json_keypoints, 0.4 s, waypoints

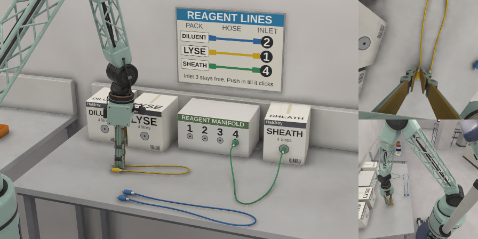R 569 232 927, -7 5 -100, -51 -86 0, 16. Base. Camera -119 -1606 1909, 42 82 -39, 89 -46 -2
{"arm": {"points": [578.2, 225.9, 1046.7, 578.8, 247.4, 927.3, 560.1, 216.2, 927.1]}, "base": [0.0, 0.0, 0.000]}

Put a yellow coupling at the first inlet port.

{"arm": {"points": [578.1, 225.9, 1048.7, 574.6, 240.4, 929.2, 564.3, 223.3, 929.1]}}
